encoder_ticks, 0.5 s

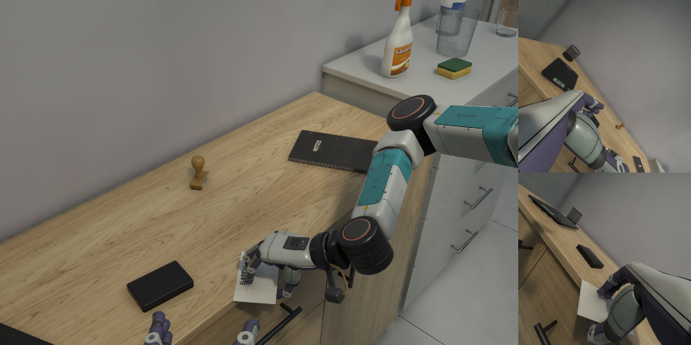R joints 61 55 -90 129 -3 -84 96, 499 -186 12, 39 -9 -92, 90 -18 40, 46, tips 15 7 122, 23 67 123, 6 69 122, -9 31 78, -18 32 70. L joints 27 24 1 113 85 -68 64, 519 98 234, -13 -99 -1, -96 12 24, 93, tips 15 10 122, 21 -103 119, 4 -105 123, -13 -106 119, -28 -101 98. Torso joints 355. Camera 397 440 689, 14 -81 -57, -99 -17 0
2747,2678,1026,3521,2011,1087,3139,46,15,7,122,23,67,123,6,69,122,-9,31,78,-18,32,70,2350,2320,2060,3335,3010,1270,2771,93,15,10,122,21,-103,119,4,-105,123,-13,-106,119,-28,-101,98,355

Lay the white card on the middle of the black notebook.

2657,2718,967,3497,1647,1181,3248,38,15,17,122,24,69,122,6,69,123,-9,32,77,-17,32,71,2348,2320,2061,3335,3010,1271,2770,93,15,10,122,21,-103,119,4,-105,123,-13,-106,119,-28,-101,98,355
